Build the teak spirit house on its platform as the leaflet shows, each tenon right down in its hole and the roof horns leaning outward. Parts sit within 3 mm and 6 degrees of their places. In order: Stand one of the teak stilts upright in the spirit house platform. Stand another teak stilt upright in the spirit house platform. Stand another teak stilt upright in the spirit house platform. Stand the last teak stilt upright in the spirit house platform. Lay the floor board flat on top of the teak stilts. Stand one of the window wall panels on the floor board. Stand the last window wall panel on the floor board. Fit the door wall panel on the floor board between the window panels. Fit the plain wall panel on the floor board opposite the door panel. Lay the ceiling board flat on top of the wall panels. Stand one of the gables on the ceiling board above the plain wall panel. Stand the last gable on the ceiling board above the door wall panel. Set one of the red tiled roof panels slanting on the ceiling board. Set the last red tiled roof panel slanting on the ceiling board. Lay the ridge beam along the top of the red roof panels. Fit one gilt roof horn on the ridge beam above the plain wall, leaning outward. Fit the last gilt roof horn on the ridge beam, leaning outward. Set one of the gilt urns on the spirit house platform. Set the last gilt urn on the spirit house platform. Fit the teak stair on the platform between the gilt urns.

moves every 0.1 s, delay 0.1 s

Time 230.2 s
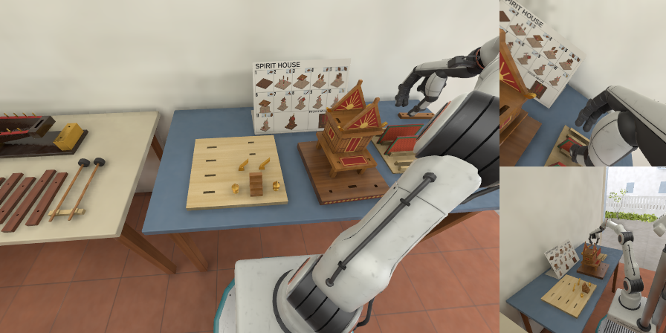C551 R649609404499600500493500600036t521538676i534595678m509595678r486557594l469555584e580551302 E496551

R533534517501500499500
R519528509
R508516504501501498500
R502506501
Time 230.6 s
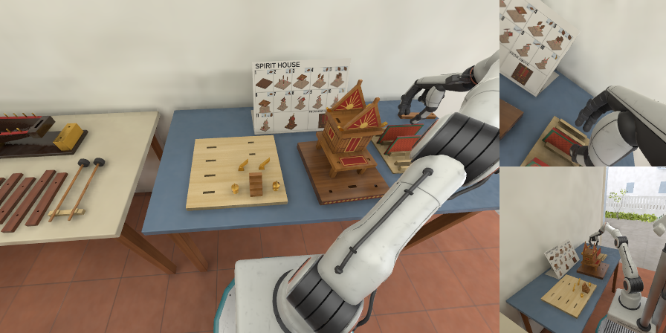C551 R658621409499600499493500600036t521538676i534595678m509595678r486557594l469555584e589562309 E496551

hold
hold
hold
hold
